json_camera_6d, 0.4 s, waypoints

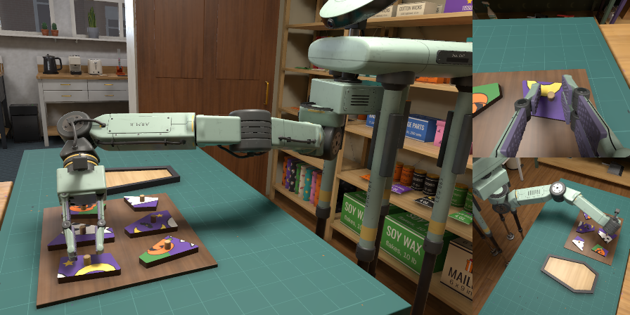R -263 153 626, 26 83 -49, -92 7 -38, 30. Base. Camera 393, 5 -96 -29
{"arm": {"position": [-0.263, 0.153, 0.626], "rotation": [0.283, -0.551, -0.785, -0.922, 0.067, -0.380], "gripper": 0.030}, "base": [0.000, 0.000, 0.000]}

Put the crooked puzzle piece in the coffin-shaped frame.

{"arm": {"position": [-0.264, 0.157, 0.627], "rotation": [0.284, -0.550, -0.785, -0.923, 0.066, -0.380], "gripper": 0.030}, "base": [0.000, 0.000, 0.000]}
